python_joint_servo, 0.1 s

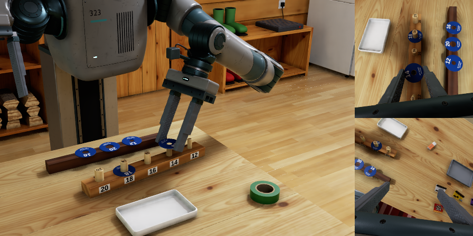R joints 42 100 -13 141 -84 88 34, 399 -452 204, 43 -6 -90, 19 -97 15, 128. L joints 66 12 -59 105 -109 91 0, 560 -115 56, 7 -48 -88, -99 -14 0, 49. Torso joints 562. Camera 1314 -698 534, -72 57 -40, 62 78 1
right.servo_j([0.737, 1.740, -0.231, 2.461, -1.460, 1.529, 0.601])
right.gripper.move(0.128)
left.servo_j([1.151, 0.207, -1.022, 1.838, -1.900, 1.582, -0.003])
left.gripper.move(0.049)
torso.move(0.562)

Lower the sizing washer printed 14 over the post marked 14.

right.servo_j([0.737, 1.741, -0.232, 2.461, -1.460, 1.528, 0.601])
left.servo_j([1.146, 0.208, -1.025, 1.838, -1.905, 1.578, -0.005])
left.gripper.move(0.041)
